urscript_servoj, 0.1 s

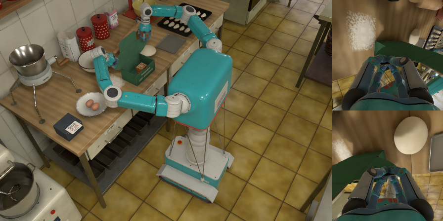R joints 97 55 -62 82 -76 97 25, 530 -198 178, 5 16 -98, -90 -43 -12, 2, tips 0 -7 123, 7 0 123, 0 8 123, -8 0 123. L joints 93 48 -60 73 -64 78 6, 567 97 179, 4 -58 -81, 75 -52 41, 2, tips 0 8 122, 9 0 123, 0 -8 123, -9 0 123. Torso joints 338. Base. Camera -467 1211 1446, 33 -56 -76, -87 -49 -3
servoj([1.6966, 0.9653, -1.0888, 1.4367, -1.3181, 1.7005, 0.4432]) # right
rq_move(251) # right
set_thumb([0.000, -0.007, 0.123]) # right
set_index([0.007, 0.000, 0.123]) # right
set_middle([0.000, 0.008, 0.123]) # right
set_ring([-0.008, 0.000, 0.123]) # right
servoj([1.6270, 0.8351, -1.0475, 1.2659, -1.1209, 1.3662, 0.0977]) # left
rq_move(251) # left
set_thumb([0.000, 0.008, 0.122]) # left
set_index([0.009, 0.000, 0.123]) # left
set_middle([0.000, -0.008, 0.123]) # left
set_ring([-0.009, 0.000, 0.123]) # left
set_torso([0.338])
set_base([0.000, 0.000, 0.0000])

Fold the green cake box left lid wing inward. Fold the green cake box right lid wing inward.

servoj([1.7066, 0.9974, -1.1001, 1.5447, -1.3251, 1.6648, 0.7524]) # right
rq_move(255) # right
set_thumb([0.000, 0.009, 0.113]) # right
set_index([-0.015, 0.000, 0.107]) # right
set_middle([0.000, -0.013, 0.108]) # right
set_ring([0.013, 0.000, 0.109]) # right
servoj([1.6301, 0.9335, -1.0853, 1.4998, -1.2046, 1.2162, 0.4599]) # left
rq_move(255) # left
set_thumb([0.000, -0.006, 0.114]) # left
set_index([-0.014, 0.000, 0.108]) # left
set_middle([0.000, 0.013, 0.108]) # left
set_ring([0.014, 0.000, 0.107]) # left
set_base([0.000, 0.000, -0.0002])
